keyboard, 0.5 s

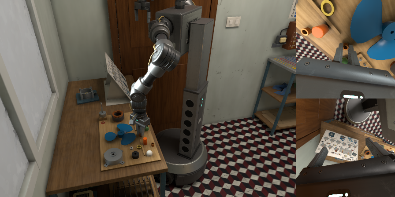R -44 308 1590, 1 100 0, 70 -1 -71, 110. L -57 808 953, 0 100 0, -77 0 63, 16. Base. Camera 842, -1 52 86, 100 2 0

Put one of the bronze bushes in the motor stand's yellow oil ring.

L> a6 r13 w7 x4
